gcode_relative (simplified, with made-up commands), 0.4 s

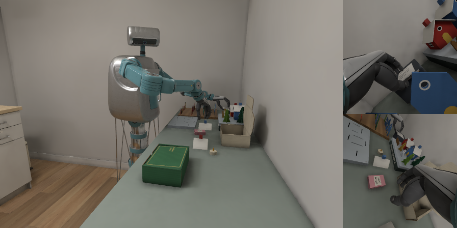R 477 -142 133, -1 0 -100, 64 77 -1, 41, tips 15 19 124, 21 75 125, 4 75 125. L 649 433 95, 55 -5 -83, -83 8 -55, 34, tips 15 -23 124, 21 -71 125, 4 -72 125. Base. Camera 524 -1279 412, -20 95 -23, 98 21 1

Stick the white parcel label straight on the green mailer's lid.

T1 G91 G1 X0.0 Y0.0 Z0.0 A0.0 B0.0 C0.0 S41.6
T2 G91 G1 X-2.9 Y-0.4 Z3.2 A-0.4 B-0.5 C0.0 S25.1
T2 M100 (thumb) 0.1 -4.2 0.2
T2 M100 (index) 0.0 3.0 -0.3
T2 M100 (middle) 0.0 3.9 -0.2
